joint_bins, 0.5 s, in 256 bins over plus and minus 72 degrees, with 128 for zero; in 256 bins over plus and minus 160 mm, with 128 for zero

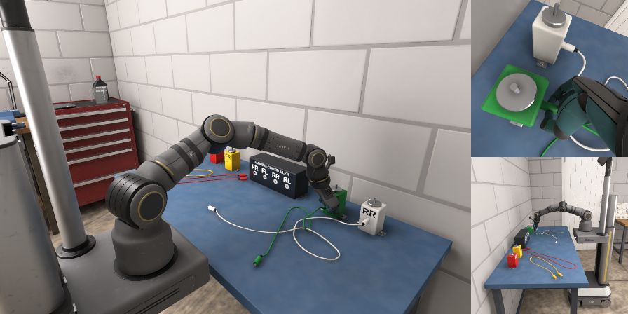R joints -12 63 -45 65 40 50 83, 641 -129 35, 44 38 -81, -17 -85 -49, 1, tips 10 29 89, 16 48 90, 6 38 53. Torso joints 511. Base. Camera -120 -555 526, 60 72 -34, 76 -65 -2

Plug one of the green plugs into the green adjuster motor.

127 118 133 146 135 113 105 0 126 122 133 127 133 134 128 128 128 128 128 128 128
